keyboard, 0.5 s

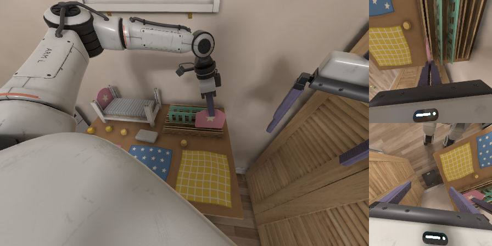R 271 224 165, -1 100 0, -79 0 62, 128. L 116 341 399, 26 96 -2, 8 0 100, 5. Base. Head 38 45. Camera 477, 0 71 70, 100 0 0

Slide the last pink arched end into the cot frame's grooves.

L> a27 r63 w11 q10 x5
